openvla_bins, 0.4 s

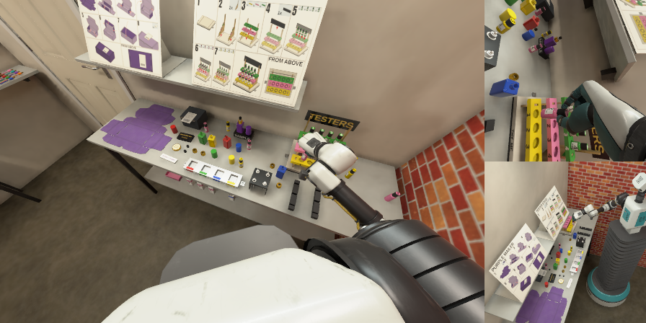R 271 -45 673, 36 18 92, -53 -77 36, 6, tips 16 31 124, 15 60 126, 7 45 63, -10 42 56, -22 41 51. Base. Head -14 55. Camera 711, 0 -57 -82

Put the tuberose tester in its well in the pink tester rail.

128 125 131 125 124 120 0 128 128 128 128 128 128 128 128 128 128 128 128 128 128 128 128 128 128 128 128
